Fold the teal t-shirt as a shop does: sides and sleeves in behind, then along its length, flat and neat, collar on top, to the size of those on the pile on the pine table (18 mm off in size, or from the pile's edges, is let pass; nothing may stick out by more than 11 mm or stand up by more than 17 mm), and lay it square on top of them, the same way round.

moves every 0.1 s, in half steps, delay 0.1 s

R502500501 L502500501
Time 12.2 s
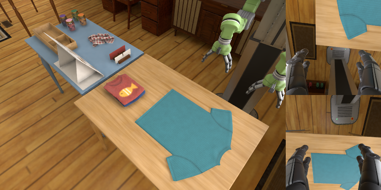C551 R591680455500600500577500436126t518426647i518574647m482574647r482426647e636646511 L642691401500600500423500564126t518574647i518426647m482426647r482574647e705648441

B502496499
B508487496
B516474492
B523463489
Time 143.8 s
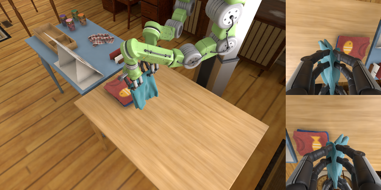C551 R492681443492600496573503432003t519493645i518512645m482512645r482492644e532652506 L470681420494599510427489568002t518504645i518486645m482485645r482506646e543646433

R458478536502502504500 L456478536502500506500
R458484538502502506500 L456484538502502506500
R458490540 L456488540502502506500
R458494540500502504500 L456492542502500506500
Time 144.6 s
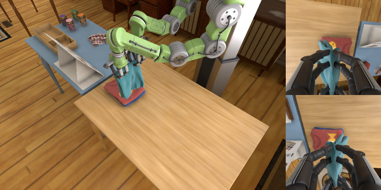C551 R472676460485599497571509430003t519493645i518512645m482512645r482492645e527649512 L450676437488598513429482568002t518504645i518486645m482486645r482506646e527645437

R460500540502502504500 L458498540502500506500
R462498540502502506500 L460498540500500506500
R462498540 L462498540500500506500
R464500540500500504500 L464498540502500506500
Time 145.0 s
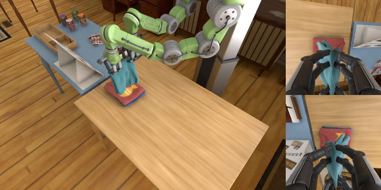C551 R463676468483599499570511429003t519493645i518512645m482512645r482492645e525650515 L440676446485598514430480569002t518504645i518486645m482486645r482506646e520645440

R464498538500500504500 L464500536502500506500
R466500536502502504500 L466500536
R468502536502502504500 L468502534500502506500
R468502534r500533478 L468502534
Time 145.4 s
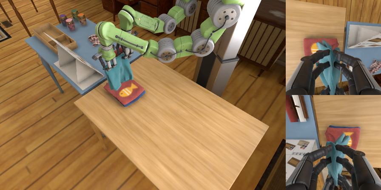C551 R455676475481598499570513429003t519493645i518512645m482512645r482492645e522651516 L433676453483597514431478568002t518504645i518486645m482486645r482506646e516643442

R470502532500500504500 L470502532502500504500
R472504530 L472502530502500504500
R474504530 L474506528500500504500
R476504528500500502500 L476504526500500504500
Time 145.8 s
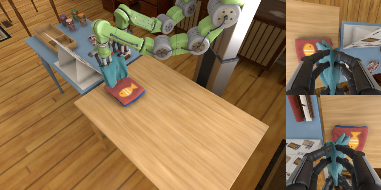C551 R448678483479598499569514429003t519493645i518512645m482512644r482492645e519652519 L425677461481597515432476569002t518504645i518486645m482486645r482507646e510641446

R478504526500500504500 L478504524500500504500
R480504522 L480504522
R482502520 L482504520500500504500
R484504518 L484502518
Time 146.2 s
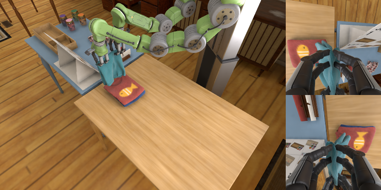C551 R443679488478598499569515429003t519493645i518512645m482512644r482492645e518653520 L421678465480597515432475569002t518504645i518486645m482486645r482507646e508639448

R486502516500502502500 L486502516
R490502514 L490502512500500504500
R492500512498500502500m500467480 L492502508
L498500504
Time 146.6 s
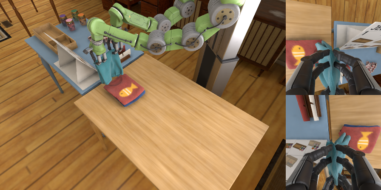C551 R439680491478597499568515429003t519493645i518512645m482512644r482492645e516654521 L417679469478596515432474569002t518504645i518486645m482486645r482507646e506637450

hold
hold
hold
hold
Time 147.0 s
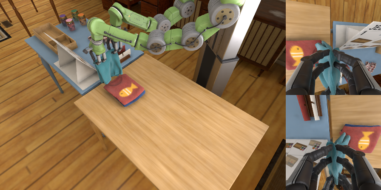C551 R439680492477597498569515429003t519493645i518512645m482512644r482492645e516654521 L416680470478596515433474569002t518504645i518486645m482486645r482507646e505637450

hold
hold
hold
hold
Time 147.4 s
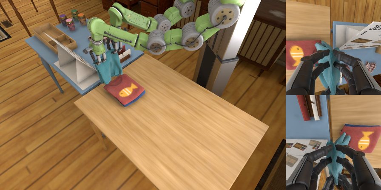C551 R439680492477597498569515429003t519493645i518512645m482512644r482492645e516654521 L416680470478596515433474569002t518504645i518486645m482486645r482507646e505637450

hold
hold
hold
R500498502504500502500 L500498502502500500500
R498500504506500502500 L498498504504500502500
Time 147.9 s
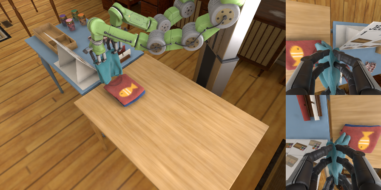C551 R438680492477597499569516429003t519493645i518512645m482512644r482492645e516654521 L416680470478596515433473569002t518504645i518486645m482486645r482507646e505637450

R496500506506502502500 L496500504506500502500
R496498506506502502500 L494500506506500502500
R496498506508500502500 L494498506506500502500
R496500508510500502500 L494500506506500502500i500535479
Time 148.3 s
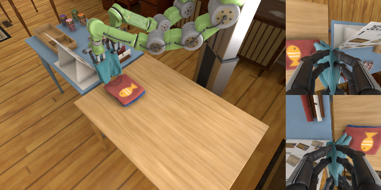C551 R437680494476597504568520429003t519493645i518512645m482512644r482492645e515653520 L415680471477595519433470568002t518504645i518486645m482486645r482507646e504637450

R494502508510502502500 L494502506506500502500
R494502508510502504500 L494502508508500504500
R494504508510500504500 L494502506508500504500
R496506506508500502500 L496506506508500502500
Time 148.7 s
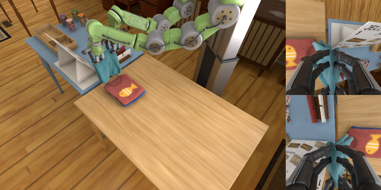C551 R435681495474596511567526430003t519493645i518511645m482512644r482492645e515653520 L413681473476594523433466566002t518504645i518486645m482486645r482507646e504636449

R496506506508502502500 L496506506506500502500
R496506506508502502500 L496506506506500502500
R496506506508500502500 L496506506506500502500
R498506504508500502500 L498506504506500502500
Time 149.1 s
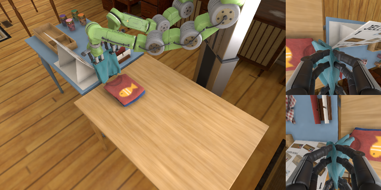C551 R434682497474595516566530432003t519493645i518511645m482512644r482492645e514653519 L411682474475593528433463565002t518504645i518486645m482486645r482507646e503637449

R498504504506500502500 L498504502506500504500
R500502502504500502500 L500502502
R502502502
L502498500502500500500
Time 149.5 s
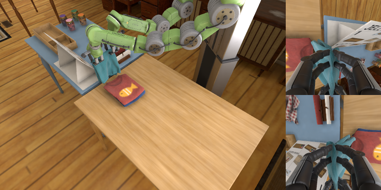C551 R433684498472594520566534433003t519492645i518511645m482512644r482492645e514654518 L410684475474592531434460563002t518504645i518487645m482486645r482507646e503638448

R502498502
hold
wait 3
R504498502
hold
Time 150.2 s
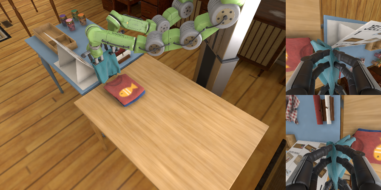C551 R433684498472594520566534433003t519492645i518511645m482512644r482492645e514654518 L410684475474591531434460563002t518504645i518487645m482486645r482507646e503637448

hold
hold
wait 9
R500504504502498500500 L502502502500496500500
R496508508502494502500 L502508504500492500500
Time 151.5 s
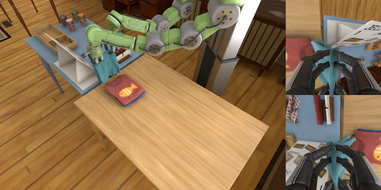C551 R433684498472594520566534433003t519492645i518511645m482512644r482492645e514654518 L410684475474591531434460563002t518504645i518487645m482486645r482507646e503637448

R494510512500492502500 L502510504500492502500
R496512512500492500500 L502512504500492502500
R496514508500492500500 L502512502500492500500
R498516506500492500500 L504516500500494500500
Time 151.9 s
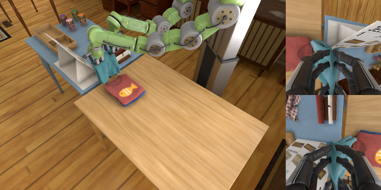C551 R431687500471594519570534438003t519492645i518511645m482512644r482492645e515656520 L410687476472591529429460558002t518504645i518487645m482486645r482507646e504639449

R502518502 L506518498500496502500
R506518498 L508520496
R510518492 L510518492
R514516490 L512516488500500500500
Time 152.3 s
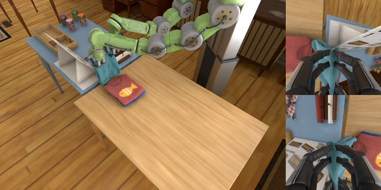C551 R431691500471594518572534439003t519492645i518511645m482512644r482492645e516657520 L411691476471591528429459557002t518504645i518487645m482486645r482507646e506642449

R518514486500502500500 L516514486500502500500
R520510484 L516510484
R522506480500504500500 L518504482500502500500
R524504478 L520502480500504500500
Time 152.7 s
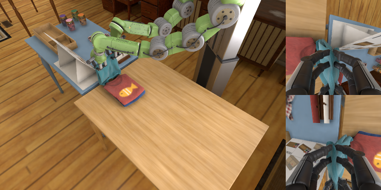C551 R434694497471594518571534438003t519492645i518511645m482512644r482492645e517659520 L414694473471591529429460558002t518504645i518487645m482486645r482507646e508644448

R524502478500502500500 L522500478
R524500478500502500500 L524502478500502498500
R526500478 L524502478500502498500
R526502478498504498500 L522502478498504500500
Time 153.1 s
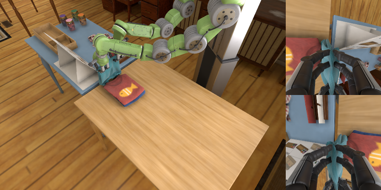C551 R439694492471594519570534437003t519492645i518511645m482512644r482492645e520659519 L418694468473592529430460559002t518504645i518487645m482486645r482507646e511648445

R526506478 L522504480
R524508478 L522508480500502498500
R524512478500502500500 L522512480500502498500
R524512478 L520510480500502500500
